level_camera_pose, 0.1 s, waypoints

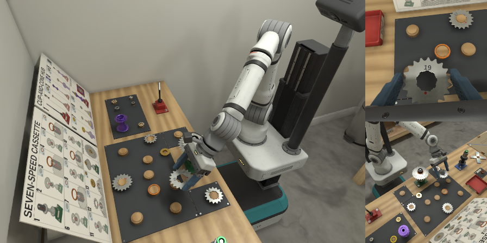R 13 648 470, -56 80 -21, -35 0 94, 78. Camera 762, 2 66 75, 100 -3 0
R503662368444580479465500594078

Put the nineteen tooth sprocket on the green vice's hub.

R505657374445580477462500593069
